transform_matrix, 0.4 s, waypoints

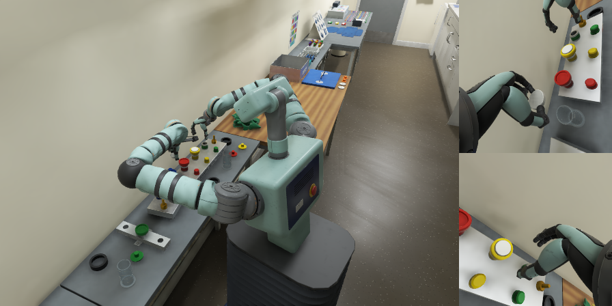R 600 -208 956, 0 0 -100, 100 7 0, 62, tips 13 2 105, 17 76 105, 3 76 105. L 545 19 974, -1 1 -100, -91 42 1, 19, tips 14 -17 90, 14 -60 91, 5 -38 53. Base. Camera -326 794 1764, 49 -67 -56, -80 -60 2
right matrix: -0.066 0.998 0.004 0.600 0.998 0.066 0.003 -0.208 0.002 0.005 -1.000 0.956; gripper: 0.062; thumb: 0.013 0.002 0.105; index: 0.017 0.076 0.105; middle: 0.003 0.076 0.105
left matrix: -0.425 -0.905 -0.010 0.545 -0.905 0.425 0.008 0.019 -0.003 0.012 -1.000 0.974; gripper: 0.019; thumb: 0.014 -0.017 0.090; index: 0.014 -0.060 0.091; middle: 0.005 -0.038 0.053
base: 0.000 0.000 0.000

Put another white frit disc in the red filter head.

right matrix: -0.066 0.998 0.004 0.600 0.998 0.066 0.002 -0.208 0.002 0.004 -1.000 0.956; index: 0.017 0.077 0.105
left matrix: -0.438 -0.899 -0.006 0.571 -0.899 0.438 0.003 -0.056 0.000 0.007 -1.000 0.927; gripper: 0.004; thumb: 0.013 -0.020 0.090; index: 0.015 -0.056 0.090
